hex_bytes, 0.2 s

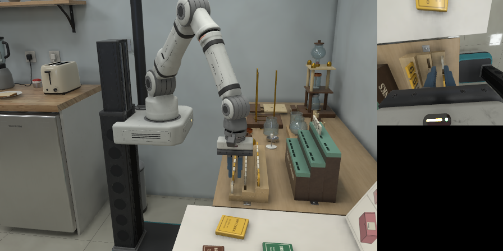R 138 493 994, 1 100 0, -98 1 18, 18. Base. Camera 577, -1 31 95, 100 3 0

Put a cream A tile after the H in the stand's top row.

827849938800800800D60800800800
